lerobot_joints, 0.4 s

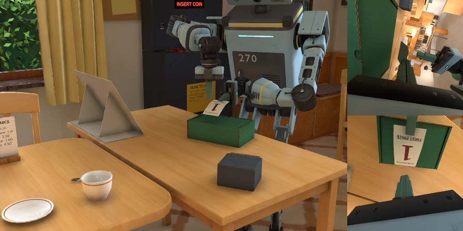R joints 123 12 -108 76 104 -77 43, 554 -46 203, 0 1 -100, -29 96 1, 0. L joints 65 9 -93 112 -39 -100 -6, 442 -42 160, 98 -5 -17, 17 -1 99, 0. Torso joints 444. Base. Camera 1976 642 541, -83 -50 -26, -52 86 -1
{"right_j1.pos": 122.7, "right_j2.pos": 12.2, "right_j3.pos": -108.4, "right_j4.pos": 75.6, "right_j5.pos": 104.5, "right_j6.pos": -76.9, "right_j7.pos": 43.0, "right_grip.pos": 0, "left_j1.pos": 65.0, "left_j2.pos": 8.9, "left_j3.pos": -93.0, "left_j4.pos": 112.3, "left_j5.pos": -38.6, "left_j6.pos": -99.6, "left_j7.pos": -6.4, "left_grip.pos": 0, "t1.pos": 444.4, "forward.pos": 0.0, "left.pos": 0.0, "turn_left.pos": 0.0}

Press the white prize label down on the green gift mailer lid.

{"right_j1.pos": 121.2, "right_j2.pos": 13.7, "right_j3.pos": -109.4, "right_j4.pos": 80.4, "right_j5.pos": 102.1, "right_j6.pos": -74.4, "right_j7.pos": 46.5, "right_grip.pos": 0, "left_j1.pos": 63.1, "left_j2.pos": 8.8, "left_j3.pos": -93.6, "left_j4.pos": 108.6, "left_j5.pos": -39.2, "left_j6.pos": -97.1, "left_j7.pos": -3.9, "left_grip.pos": 3, "t1.pos": 444.4, "forward.pos": -0.2, "left.pos": 0.2, "turn_left.pos": 0.0}
